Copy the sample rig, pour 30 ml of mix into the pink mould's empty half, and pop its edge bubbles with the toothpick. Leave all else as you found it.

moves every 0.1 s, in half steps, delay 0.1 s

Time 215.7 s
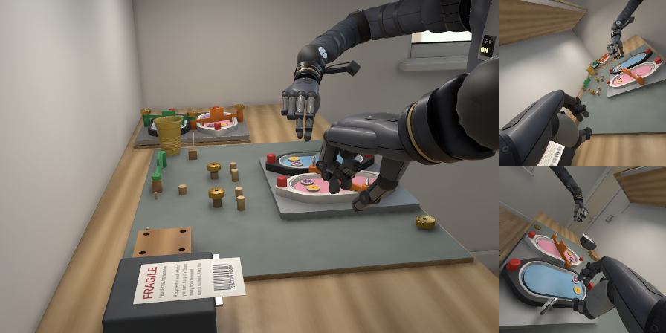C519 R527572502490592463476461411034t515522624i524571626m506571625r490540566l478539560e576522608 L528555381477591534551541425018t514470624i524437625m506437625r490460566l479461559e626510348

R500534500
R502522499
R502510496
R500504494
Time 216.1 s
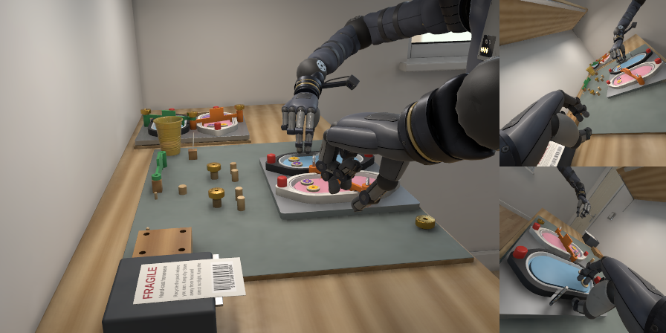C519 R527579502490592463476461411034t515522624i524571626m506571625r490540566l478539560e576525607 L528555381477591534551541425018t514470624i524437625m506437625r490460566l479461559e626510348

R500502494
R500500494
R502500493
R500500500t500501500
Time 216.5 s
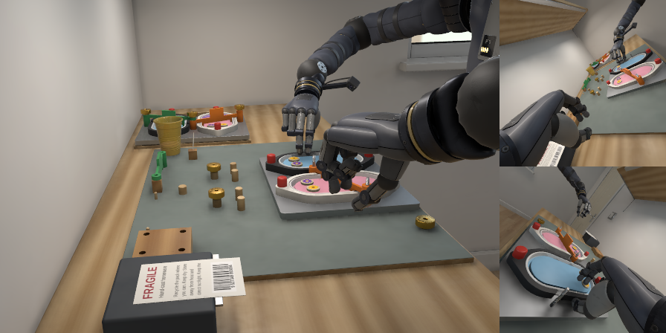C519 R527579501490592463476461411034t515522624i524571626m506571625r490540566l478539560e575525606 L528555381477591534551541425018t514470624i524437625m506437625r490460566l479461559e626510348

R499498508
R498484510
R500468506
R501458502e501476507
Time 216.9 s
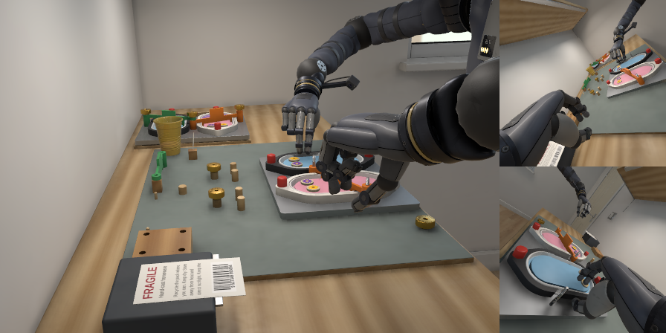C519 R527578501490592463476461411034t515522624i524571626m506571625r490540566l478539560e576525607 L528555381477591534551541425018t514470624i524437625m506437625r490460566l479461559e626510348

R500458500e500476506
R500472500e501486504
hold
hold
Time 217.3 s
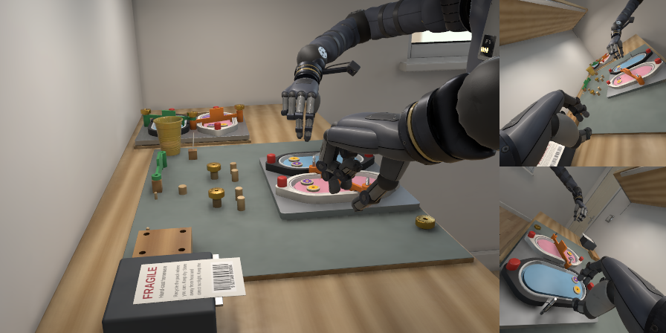C519 R527570502490592463476461411034t515522624i524571626m506571625r490540566l478539560e576521608 L528555381477591534551541425018t514470624i524437625m506437625r490460566l479461559e626510348

hold
hold
R475500495499510496500t500505500i500494500m500495500
R446500489499522490500
R416498483503534485500m500495500
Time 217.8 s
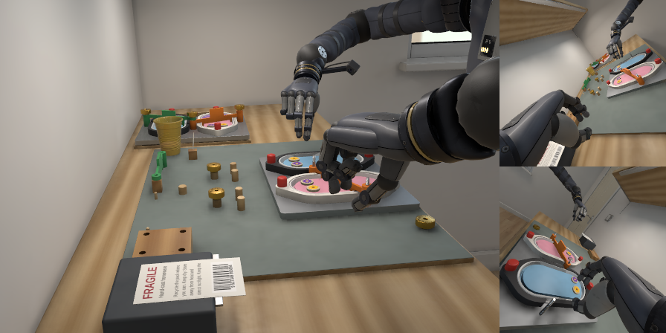C519 R525570501490592463473461412031t515523624i524570626m506570625r490540566l478539560e575521607 L528555381477591534551541425018t514470624i524437625m506437625r490460566l479461559e626510348

R398498480503542482500t500501500m500499500
R389498479501544480500t500506499i499496499m500497499r500500499l500500499e441480448
R388498481501546480500t500502500i500499500m500499500r500500501l501500500
R385496480503546479500t500506498i499497499m500497499r499500500
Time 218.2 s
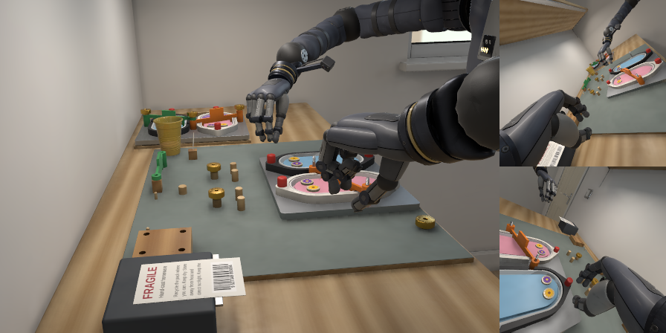C519 R505570497493594466445468423022t515528624i524564625m506565625r490540565l478539559e564518598 L528555381477591534551541425018t514470624i524437625m506437625r490460566l479461559e626510348

R387498479503546479500t500498500i500501500m500501500r500500501
R387498479501546480500t500499501m500500501
R387498479501546480500e450490411
R385498480501548480500
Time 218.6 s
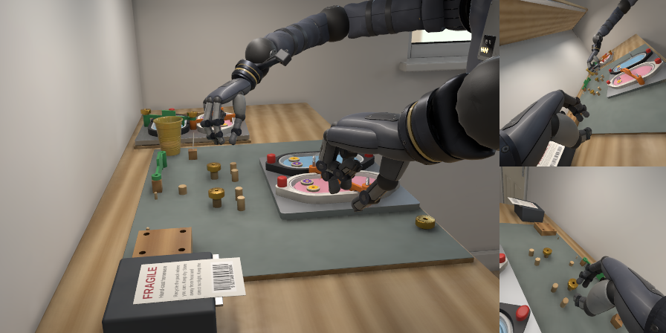C519 R481570493497595469418480446019t515530624i523563625m506564625r490540566l479539560e552517582 L528555381477591534551541424018t514470624i524437625m506437625r490460566l479461559e626510348

R388498481503546482500
R401500483503540482500
R415500484503534485500
R438500490502526490500
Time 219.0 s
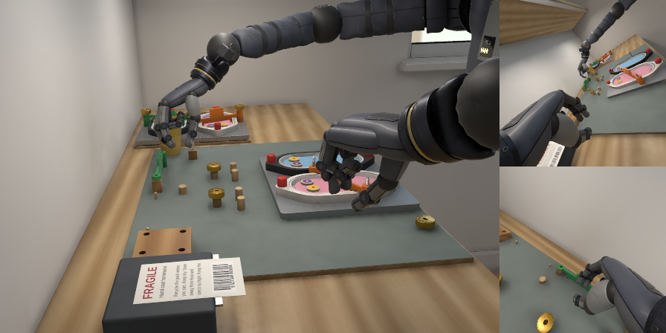C519 R457569489502595470403494475019t515530625i524564625m506564626r490540566l479539560e543516559 L528555381477591534551541425018t514470624i524437625m506437625r490460566l479461559e626510348

R464500495500516494500
R483500499500508497500
hold
hold
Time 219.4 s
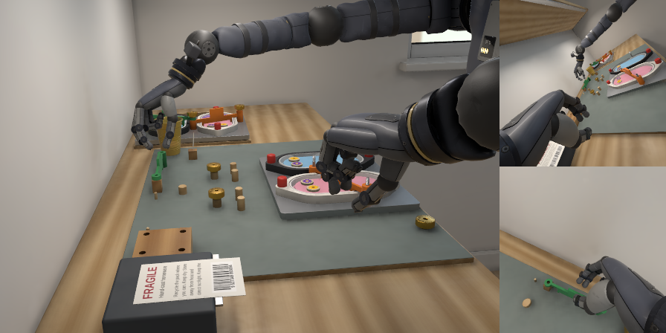C519 R448569487504595470401500488019t515530625i524564625m506564626r490540566l479539560e541516543 L528555381477591534551541425018t514470624i524437625m506437625r490460566l479461559e626510348

hold
hold
R500514500
R500530500
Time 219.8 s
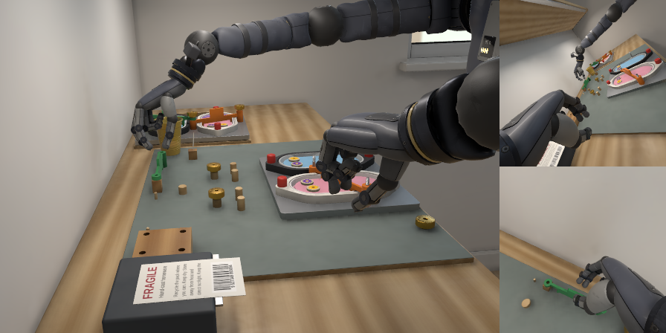C519 R448570488503596471401500489019t515530625i524564625m506564626r490540566l479539560e541516543 L528555381477591534551541425018t514470624i524437625m506437625r490460566l479461559e626510348

R500536500
R498532501
R501518502
hold
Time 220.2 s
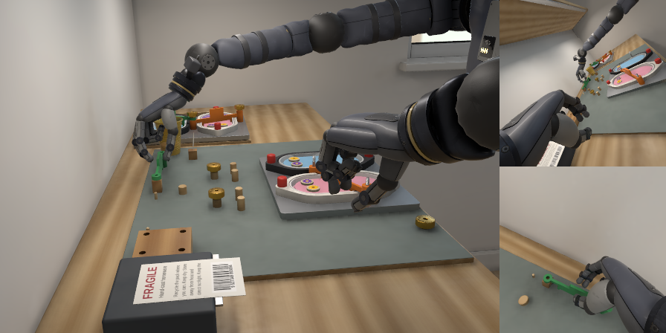C519 R448577488504596471401500488019t515530625i524564625m506564626r490540566l479539560e542520541 L528555381477591534551541425018t514470624i524437625m506437625r490460566l479461559e626510348

hold
Rt500505500i500497501m500495500
Rt500506500i500496501m500494500
Rt500506500i500495500m500494500
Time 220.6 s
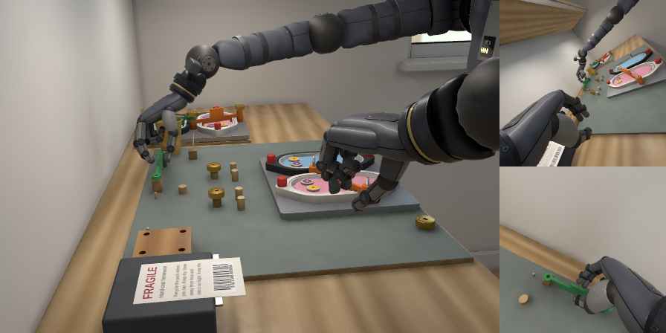C519 R448577488504596471401500489015t515532625i524563626m506562626r490540566l479539560e542520541 L528555381477591534551541425018t514470624i524437625m506437625r490460566l479461559e626510348

R500500500t500506500i500493500m500494500
Rt500505500i500493500m500494500
R500500500t500505500i500493500m500494500
Rt500504498i500497498m500497498
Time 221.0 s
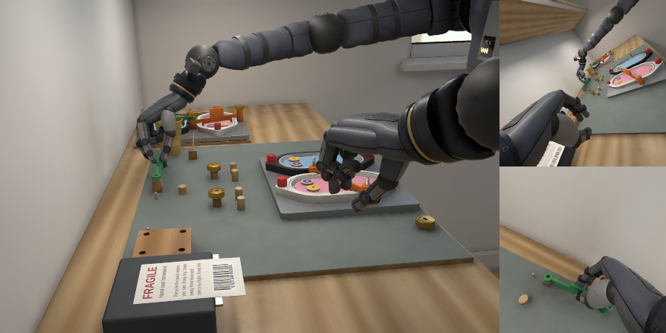C519 R448577488503596471401500489003t515537625i524555626m507555626r490540566l479539560e542520541 L528555381477591534551541425018t514470624i524437625m506437625r490460566l479461559e626510348

Rt501513495i499495497m499495496r500500498l500501498
Rt502520492i498492496m499492495r500500497l500500497
Rt502521491i498491496m499491495r500500497
Rt502520492r500500497l501500497
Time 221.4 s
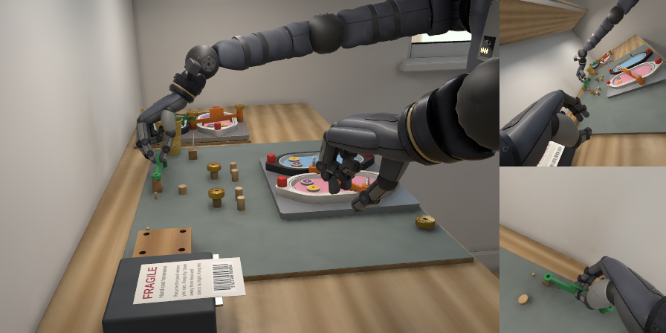C519 R448577488504596471401500489000t515539624i524554625m506554625r490540564l479539557e542521541 L528555381477591534551541425018t514470624i524437625m506437625r490460566l479461559e626510348

Ri497490496r500500497
Rm499490495r500500497l501501498
Rr500500497l500500498
hold
R500494500r500501497l500500498
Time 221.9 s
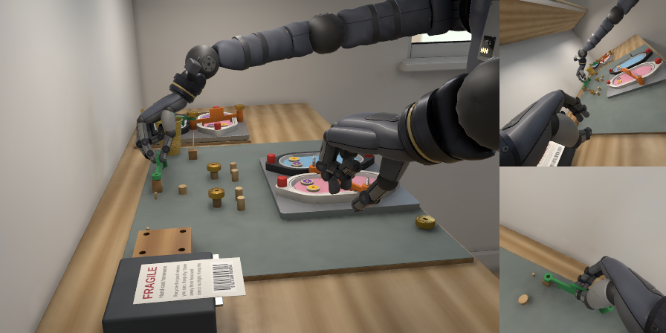C519 R448577488504596471401500489000t515540624i523554625m506554625r490540560l479540554e542521541 L528555381477591534551541425018t514470624i524437625m506437625r490460566l479461559e626510348

R500470500
R500442500e497464515
R504426502r499501499l500501499e496454522
R510422502
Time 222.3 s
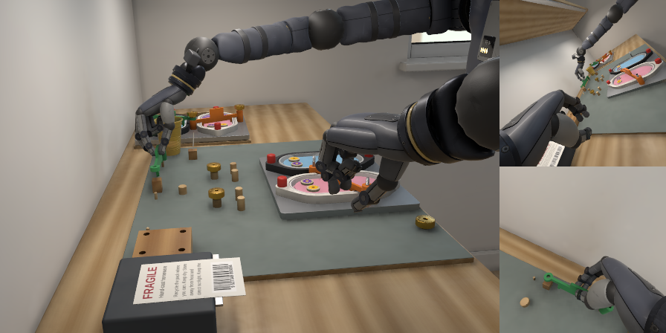C519 R448571488503596471401500489000t515540624i523554625m506554625r491541557l479540552e541517543 L528555381477591534551541425018t514470624i524437625m506437625r490460566l479461559e626510348

R528440502500504500500
R551462501500508500500r500501499l500501499
R578484504500512500500
R596496507500514500500e515470582
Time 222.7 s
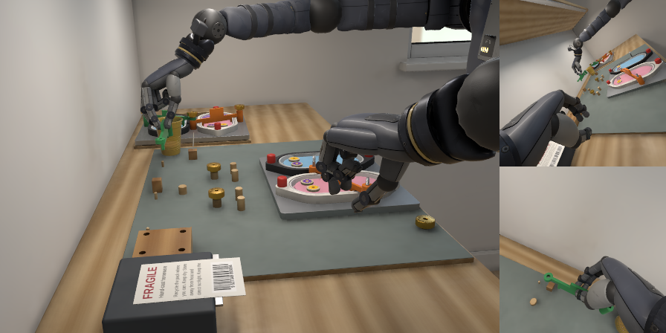C519 R454558488502596471400500492000t515540624i523554625m506554625r490542557l478541551e541509553 L528555381477591534551541425018t514470624i524437625m506437625r490460566l479461559e626510348

R605500505499514498500e520476575
R608500502500514497500e518482558
R608502502500514497500e518486548
R608502502500514497500e517490541
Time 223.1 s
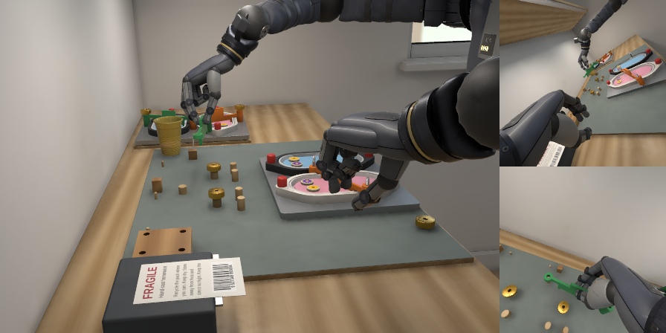C519 R475557489498596471400499503000t515540624i523554625m506554625r490542556l478542551e546503570 L528555381477591534551541425018t514470624i524437625m506437625r490460566l479461559e626509348

R608500502499514498500e515490532
R609502504502514499500
R608500502502514499500
R608500502500514497500
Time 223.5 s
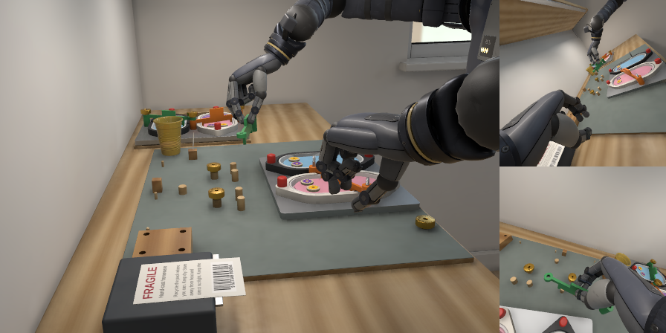C519 R498558490495595471401499514000t515540624i523554625m506554625r490542556l478542551e549501577 L528555381477591534551541425018t514470624i524437625m506437625r490460566l479461559e626510348

R608502502500514497500e500496497
R603502503502514499500e495494488
R591500501502512499500e492498488
R577502500500510497500e491502481
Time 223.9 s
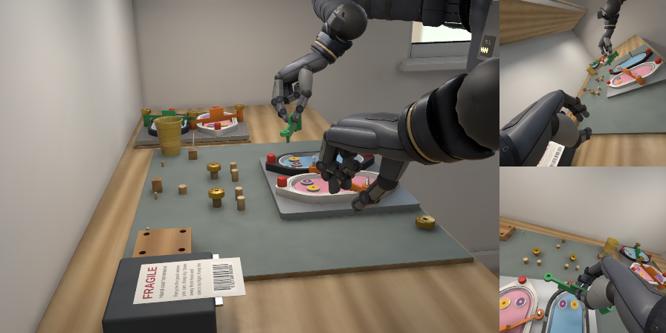C519 R521557490492595471403499524000t515540624i523554625m506554625r490542556l478542551e549501578 L528554381477591534551541425018t514470624i524437625m506437625r490460566l479461559e626509348

R552508500500506497500e493504482
R533512501502504499500
R517512501
hold
